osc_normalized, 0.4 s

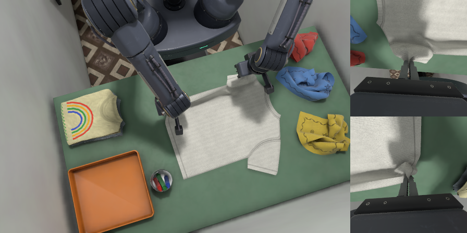R 375 -135 60, -28 -1 -96, 1 -100 0, 4. L 341 158 108, -27 0 -96, 0 -100 0, 4. Base. Camera 653 -196 984, -24 7 -97, 29 96 0

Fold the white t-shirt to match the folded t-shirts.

[0.136, 0.002, 0.034, 0.009, 0.153, -0.001, 0.93, 0.283, 0.012, 0.057, -0.004, 0.147, -0.001, 0.92, 0.000, 0.000, 0.000]
